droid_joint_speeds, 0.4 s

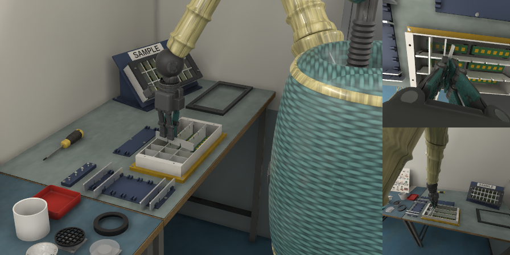R joints 157 31 -9 130 -54 -30 -129, 532 -407 98, 2 -1 -100, -40 -92 0, 3. Torso joints 592. Base. Camera 185 1008 790, 17 -89 -42, -98 -20 2

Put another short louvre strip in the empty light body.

[0.07, 0.17, -0.09, -0.01, -0.17, -0.06, -0.40, 1.00, 0.000, 0.000, 0.000, 0.000]
